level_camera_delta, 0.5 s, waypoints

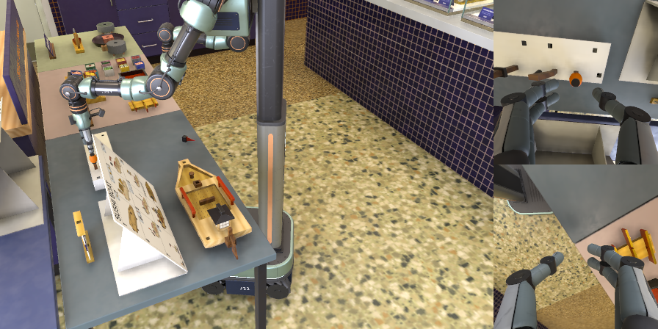R -363 855 1824, 0 100 -1, -100 0 8, 35, tips 0 -27 145, 12 25 146, -12 25 146. L -607 863 1315, -1 100 1, 44 1 -90, 50, tips 0 34 145, 12 -33 146, -12 -33 147. Base. Camera 1024, -1 59 81, 100 2 0

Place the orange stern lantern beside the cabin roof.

R500500500500500500501t500500500i500500500m500500500 L500543498500503499499t500499500i500501500m500501499 B500500500
